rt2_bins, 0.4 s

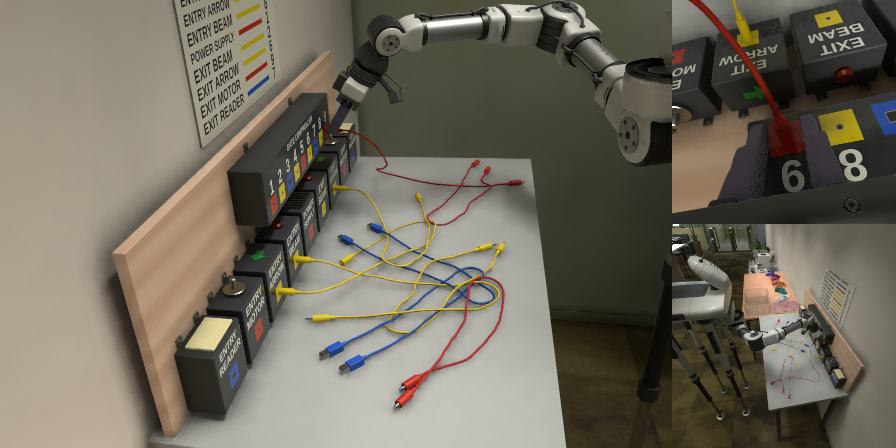R 841 -186 211, 54 0 -84, 0 100 0, 28. Base. Camera 516 1052 643, 24 -85 -47, -97 -23 -8

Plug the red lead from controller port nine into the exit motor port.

0 89 126 145 129 129 106 190 128 128 128
